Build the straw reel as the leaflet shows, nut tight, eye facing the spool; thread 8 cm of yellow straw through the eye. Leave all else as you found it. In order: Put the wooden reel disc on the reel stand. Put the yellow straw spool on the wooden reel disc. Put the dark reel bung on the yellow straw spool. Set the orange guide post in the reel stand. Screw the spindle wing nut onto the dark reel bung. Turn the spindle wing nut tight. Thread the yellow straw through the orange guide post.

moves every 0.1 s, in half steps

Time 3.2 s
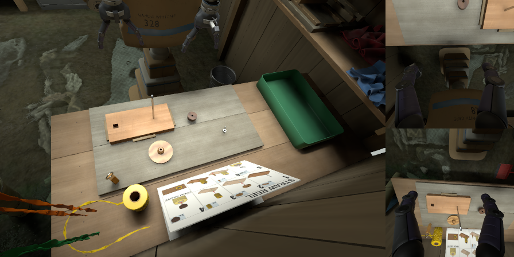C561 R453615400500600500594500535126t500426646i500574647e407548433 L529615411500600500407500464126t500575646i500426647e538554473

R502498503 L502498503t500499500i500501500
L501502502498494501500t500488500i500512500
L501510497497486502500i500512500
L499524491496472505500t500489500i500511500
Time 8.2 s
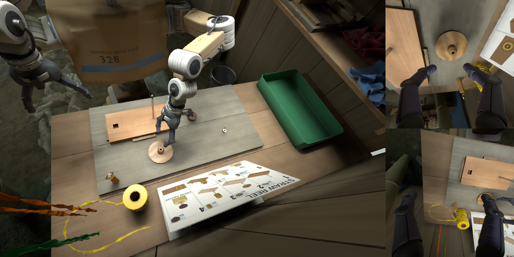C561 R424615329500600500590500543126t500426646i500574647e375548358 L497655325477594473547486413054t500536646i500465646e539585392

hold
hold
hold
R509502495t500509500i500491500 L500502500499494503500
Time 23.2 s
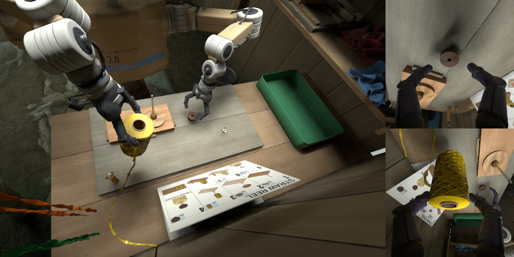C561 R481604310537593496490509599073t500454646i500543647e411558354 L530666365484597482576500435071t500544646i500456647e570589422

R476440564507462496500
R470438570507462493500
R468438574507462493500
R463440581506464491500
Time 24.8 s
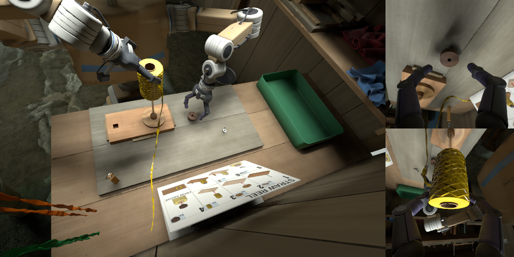C561 R484602356546579541433500575073t500454646i500543647e392559343 L530666365484597482576500435071t500544646i500456647e570589422

R500502500
hold
hold
hold
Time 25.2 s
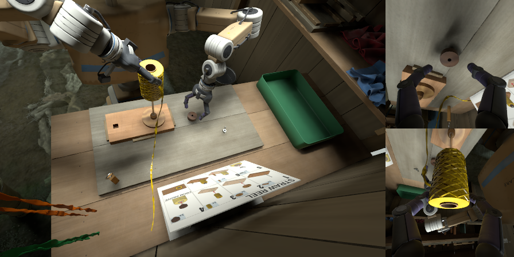C561 R484602356546579541434500575073t500454646i500543647e392560342 L530666365484597482576500435071t500544646i500456647e570589422

hold
hold
hold
hold
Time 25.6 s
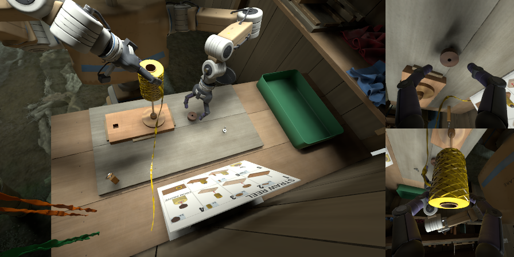C561 R484602356546579541434500575073t500454646i500543647e392560342 L530666365484597482576500435071t500544646i500456647e570589422

hold
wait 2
R497506502500496500500 L497502502t500495500i500505500
R496518500500490500500 L497510502
R497538499500482500500 L497520502t500495500i500505500
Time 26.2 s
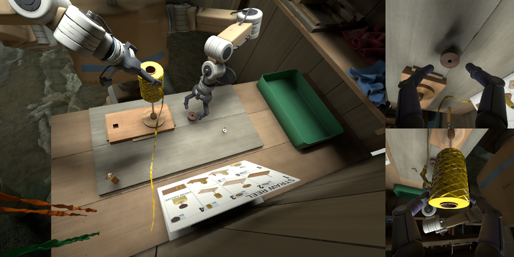C561 R484605356544579543430500572073t500454646i500543647e393561342 L530667365484597482576500435064t500540646i500460647e570590422

R497556499500474500500 L497526499t500495500i500505500
R499572498500468500500 L498526501t500495500i500505500
R499578498499464498500 L497524502t500495500i500505500
R500580500499464498500 L497516502t500495500i500505500
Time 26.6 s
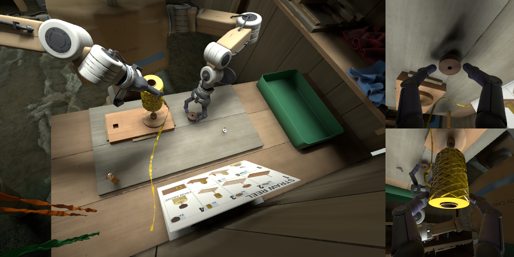C561 R484621356533579552415500553073t500454646i500543647e399566338 L530673365484597482576500435053t500534646i500465647e571593421

R500580500500464500500 L497510502t500495500i500505500
R500582500500464500500 Lt500495500i500505500
R500580500500466500500 Lt500495500i500505500
R500566500500472500500 L498496501t500495500i500505500
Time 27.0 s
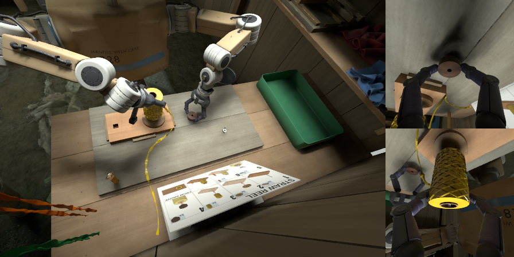C561 R484638356518579559405500530073t500454646i500543647e409573337 L530674365484597482576500435041t500529646i500471647e571594421

R498550501499478498500 Lt500495500i500505500
R497528499499486498500 Lt500496499i500507499
R497512499499492498500 Lt500488496i500520494
R497502502 Lt500479492i500531488
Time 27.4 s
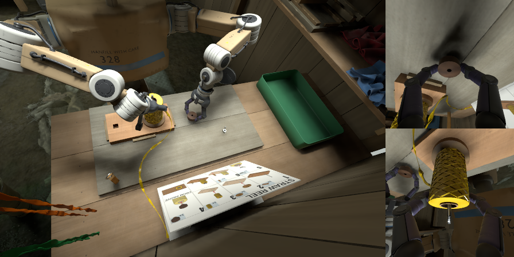C561 R485644356513579560402500521073t500454646i500543647e415577338 L530674365484597482576500435038t500527646i500472647e571594421

R497498502 Lt500477491i500534486
Lt500476491i500534485
Li500534486
R497498502t500520498i500471495
Rt500507500i500490500 L497490502
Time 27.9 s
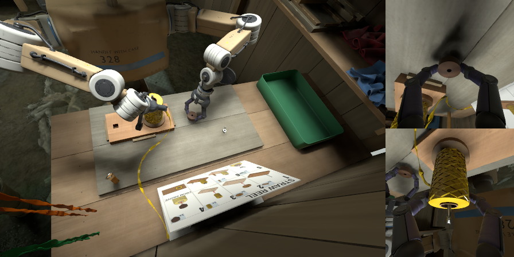C561 R485644356513579560402501521073t500454646i500544647e415577338 L530674365484597482576500435037t500526646i500473646e571594421

Rt500499500i500501500 L497482502
R496492498t500497500i500503500 L496466500
R495486491t500495500i500504500 L491450501
R491474482500502500500t500490500i500511500 L481432500
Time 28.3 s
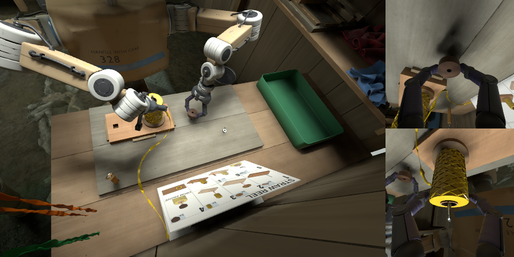C561 R484643354513579560402500521082t500449646i500548647e415577338 L529667365484597482576500435037t500526646i500473646e570591421

R489466474499504503500t500493500i500509500 L469424496e475446494
R486462462496514509500t500497500 L456416490e463432490
R482464452492526517500i500501500 L445412487e457436484
R477472444487542525500 L435412486e451436481
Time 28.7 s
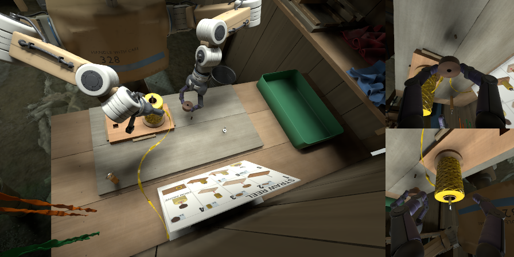C561 R482636345514582555406493535094t500444646i500555647e414573340 L520650363485597482576500435036t500526646i500473646e564579420

R472482440486554530500 L429416487e443434484
R469490435484560531500 L423422489e439442481
R467494431483562529500 L420428488e439454477
R467496427482566525500 L417430488
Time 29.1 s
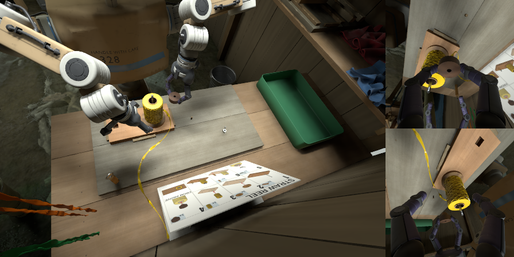C561 R476634331517591539433482572094t500444646i500555647e412569342 L504634360485597482576500435036t500526646i500473646e552566416

R466500425481568523500 L414434490
R462502427482568520500 L417444490
R461504425483570518500 L425454492
R458510425484570512500 L444470492
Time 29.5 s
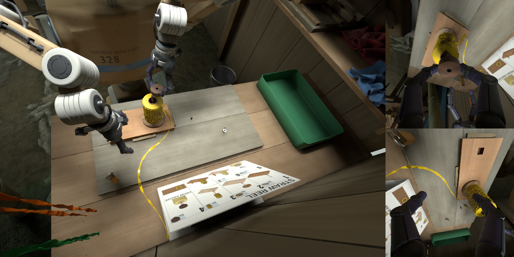C561 R468635314519596519478485596094t500444646i500555647e409567342 L488623358485597482576500435036t500526646i500473646e537559412

R457516423485570509500 L462484495
R456524421484572505500 L481494500
R460528424485570502500 L495496503
R460534428486566499500
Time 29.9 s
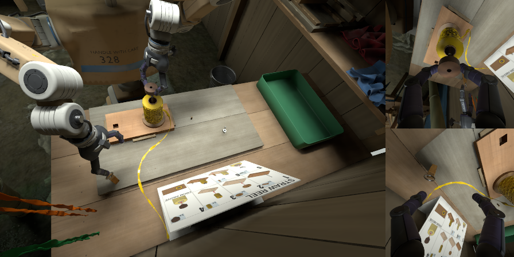C561 R460641297521598499529494596094t500444646i500555647e402569337 L485622357485597482576500435036t500526646i500473646e533558411

R466536437487558498500
R476530454489544497500
R486520473492528498500
R494510490494514499500 L499498503
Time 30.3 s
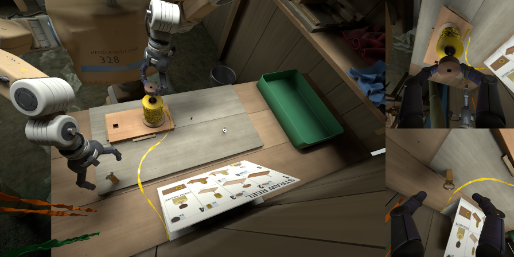C561 R455647287520597488554499584094t500444646i500555647e398574332 L485622357485597482576500435036t500526646i500473646e534558411

R497502499
hold
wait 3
R500496504 L502498503
hold
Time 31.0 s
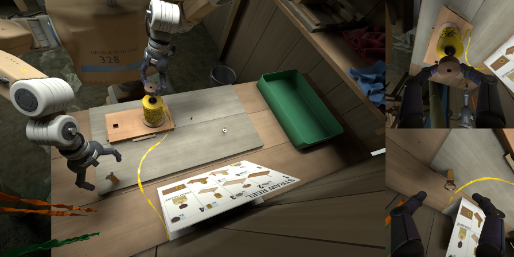C561 R455647287520597487555500584094t500444646i500555647e397574332 L485622357485597482576500435036t500526646i500473646e534558411

R502498503
hold
R500498504
hold
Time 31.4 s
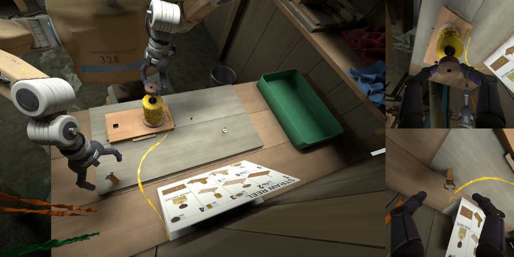C561 R456647287520597487555500584094t500444646i500555647e397574332 L485622357485597482576500435036t500526646i500473646e534558411

Rt500512500i500489500
L501502502501500502500
Rt500510500i500489500 L501506502
Rt500505500i500489500 L504508502502500503500
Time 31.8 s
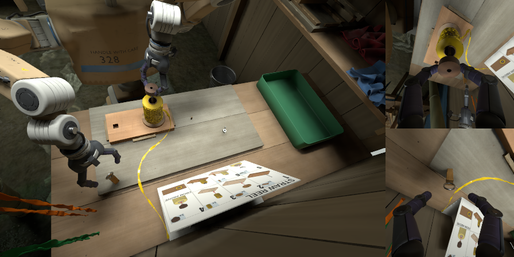C561 R456647288520597487555500584073t500456646i500545647e397574332 L485623357484597483576501435036t500526646i500473646e534559410

Ri500496500 L502508503
Rt500504500i500495500 L499510503
Ri500496500 L499510503
Rt500504500 L499508503
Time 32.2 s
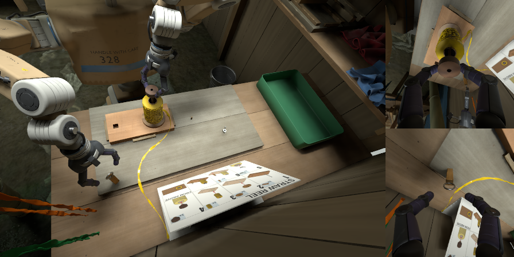C561 R456647288520597487555500584062t500460646i500538647e397574332 L485626357483597483576502435036t500526646i500473646e536560409

Ri500496499 L499504503
Rt500509498i500487497
Rt500503499i500495499
Rt500500501i500503501
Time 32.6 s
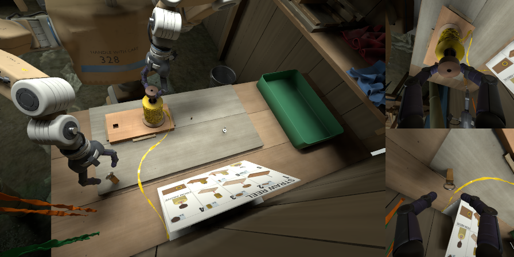C561 R456647288520597487555500584046t500467645i500529645e397574332 L485627357483597483576502435036t500526646i500473646e536560409

Rt500497501
R499498503t500504501i500496501
R499504503t500505500i500495500 L500506504
R498514501500498500500t500505500i500495500 L500514504
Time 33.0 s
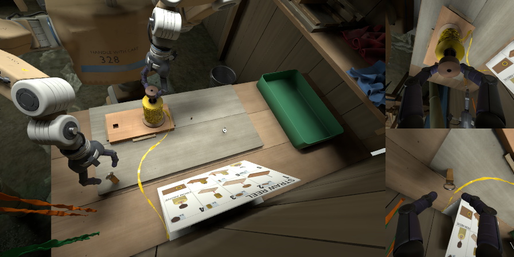C561 R456648288520597487555500584046t500468646i500530647e397574332 L485627357483597483576502435036t500526646i500473646e536561409

R498528501t500506500i500494500 L501528502
R499538503500498500500t500506500 L499536503
R501542502t500506500i500494500 L499536503
R499544503t500506500i500494500 L499528503
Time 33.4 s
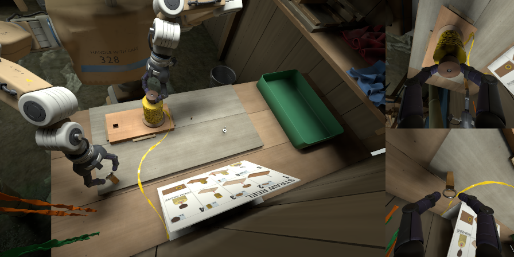C561 R456655287520597487554500584033t500474646i500524647e396578329 L485634357483597483576502435036t500526646i500473646e538564406

R498542504t500506500i500494500 L499518503
R498536504t500506500i500494500 L499508503
R499526503t500506500i500494500 Le501498502
R499516503t500506500i500494500
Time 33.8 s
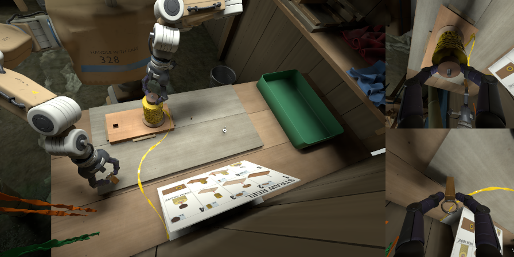C561 R455663287521597487554500584019t500482646i500518647e396582327 L485637357483597483576502435036t500526645i500473646e539565406

Rt500506500i500494500
Rt500505498i500492497
Rt500513493i500479490
Rt500521489i500468482
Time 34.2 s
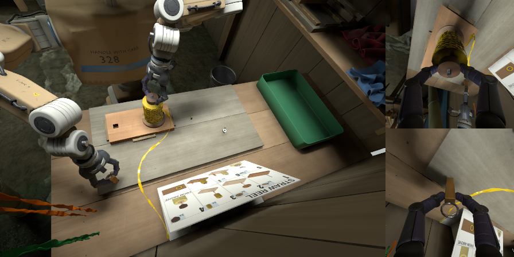C561 R455665287521597487554500584016t500484647i500516647e396583327 L485637357483597483576502435036t500526645i500473646e539565406

Rt500522489i500468482
Rt500522489i500468482
hold
hold
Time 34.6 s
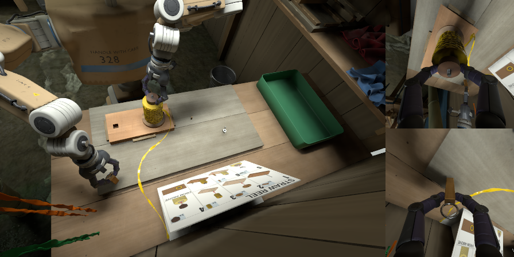C561 R455665287521597487554500584013t500485646i500515646e396583327 L485637357483597483576502435036t500526645i500473646e539565406

Lt500488497i500519495
Lt500499500i500501500
Lt500502500i500498500
Lt500504500i500496500
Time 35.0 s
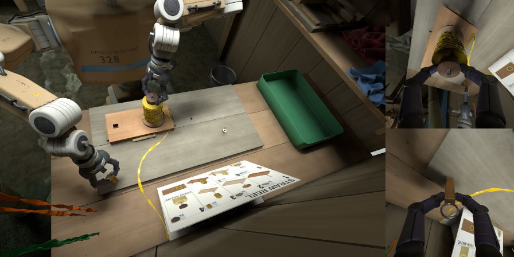C561 R455665287521597487554500584013t500485646i500515646e396583327 L485637357483597483576502435041t500527646i500470647e539565406

Lt500511500i500491500
Lt500514500i500490499
Lt500514500i500490499
Lt500510500i500496499
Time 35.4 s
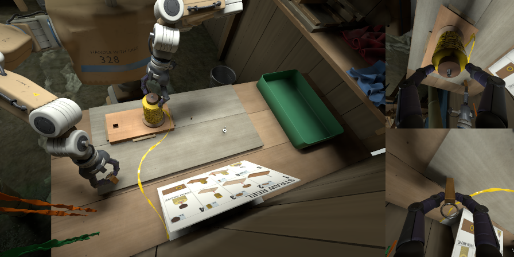C561 R455665287521597487554500584013t500485646i500515646e396583327 L485637357483597483576502435065t500541645i500460646e539565406

Lt500501500i500500501
Lt500497501i500502501
Lt500495501
hold
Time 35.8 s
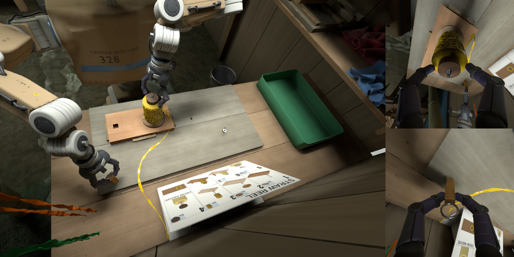C561 R455665287521597487554500584013t500485646i500515646e396583327 L485637357483597483576502435061t500539646i500461647e539565406

hold
hold
L502494503
L503488505
L511478507500498500500
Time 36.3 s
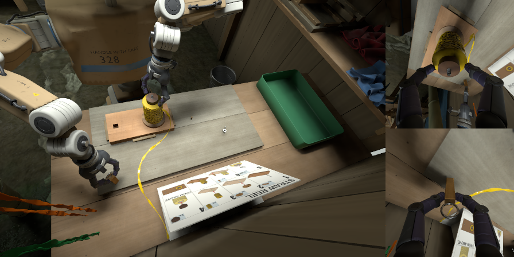C561 R455665287521597487554500584013t500485646i500515646e396583327 L486636357483597483576502435061t500538646i500462647e539565406

L526470508501494502500
L548470506503488501500
L572478503506482501500
L590492501507478500500e531494535
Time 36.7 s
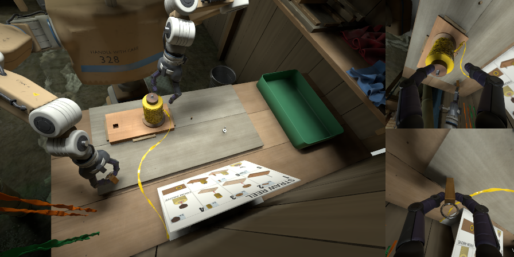C561 R455665287521597487554500584013t500485646i500515646e396583327 L497631358483597484582505443061t500538646i500462647e543563411

L602508498507476500500e532498532
L603522495506476499500e531510521
L604534493508476498500
R499498503 L600544490508476498500
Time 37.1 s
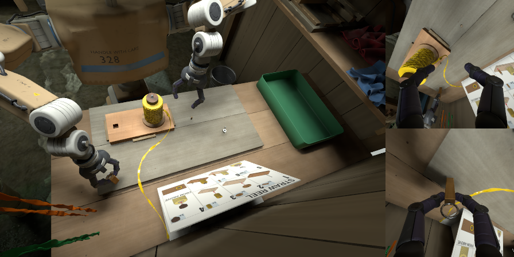C561 R455665287521597487554500584013t500485646i500515646e396583327 L519636356486598487590508458061t500538646i500462647e551565417

L596552488507478496500
L593556487507480493500
L590556487507482493500
L589556485507484493500
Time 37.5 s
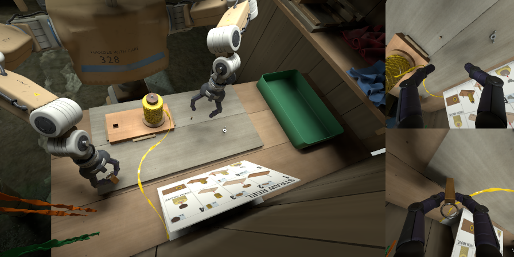C561 R456665287521597487554500584013t500485646i500515646e396583327 L539648353490599491596507471060t500538646i500462647e555572414

L589556485507486493500
L594556484506486491500
L594554484506488491500
L587552484506490491500
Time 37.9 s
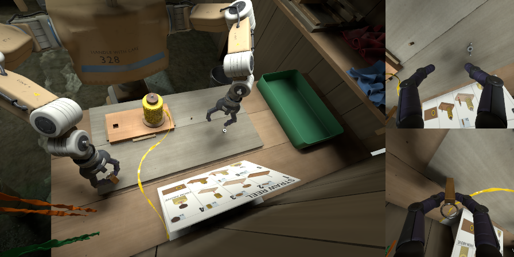C561 R456665287521597487554500584013t500485646i500515646e396583327 L559660350495600497598505481060t500538646i500462647e556579408

L576550486505492490500
L559542489504494491500
L539530495503496493500
L520516497
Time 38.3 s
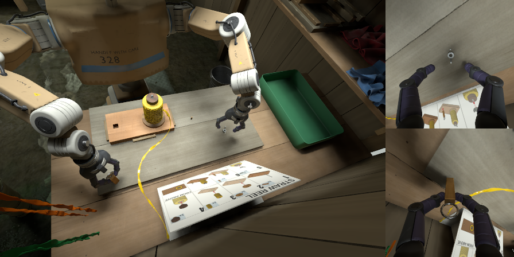C561 R456665287520597487554500584013t500485646i500515646e396583327 L570669348499600500599501485060t500538646i500462647e553586401

hold
hold
hold
L497498502
hold
